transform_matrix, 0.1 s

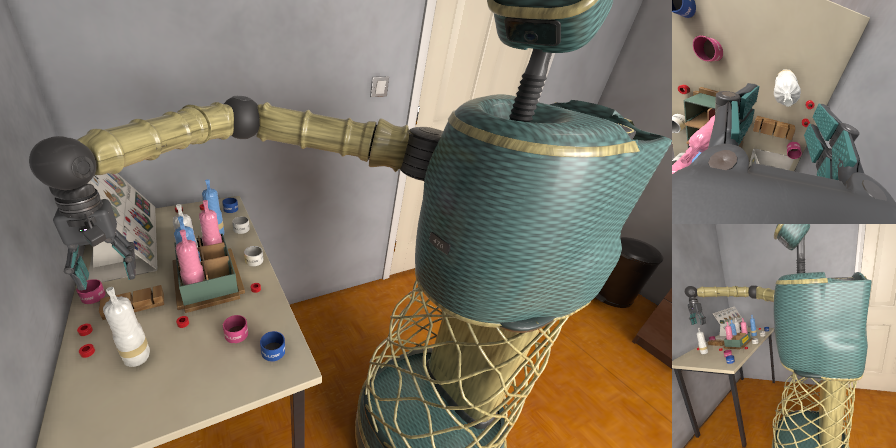R 859 -248 263, 0 0 -100, 100 -9 0, 72. Base. Camera 743 433 737, -44 -72 -54, -87 49 5
matrix: 0.093 0.996 0.001 0.859 0.996 -0.093 0.004 -0.248 0.004 0.001 -1.000 0.263; gripper: 0.072
base: 0.000 0.000 0.000

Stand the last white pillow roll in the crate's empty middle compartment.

matrix: 0.092 0.996 0.010 0.866 0.996 -0.092 0.006 -0.240 0.007 0.010 -1.000 0.254
